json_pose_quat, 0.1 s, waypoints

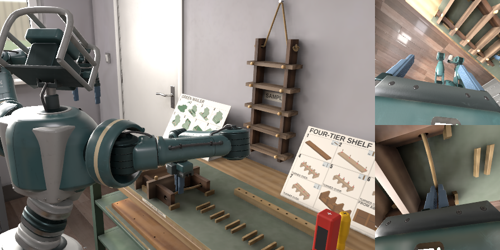R 400 -195 55, 0 0 -100, -41 -91 0, 6. L 408 254 356, 0 0 -100, 0 -100 0, 110. Base. Camera -585 -759 643, 84 45 -28, 47 -88 0
{"right": {"position": [0.400, -0.195, 0.055], "rotation": [0.002, 0.978, -0.209, 0.002], "gripper": 0.006}, "left": {"position": [0.408, 0.254, 0.356], "rotation": [0.000, 1.000, 0.000, 0.000], "gripper": 0.110}, "base": [0.000, 0.000, 0.000]}

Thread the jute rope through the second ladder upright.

{"right": {"position": [0.377, -0.185, 0.052], "rotation": [0.000, 0.976, -0.220, 0.003], "gripper": 0.000}, "base": [0.000, -0.001, 0.000]}
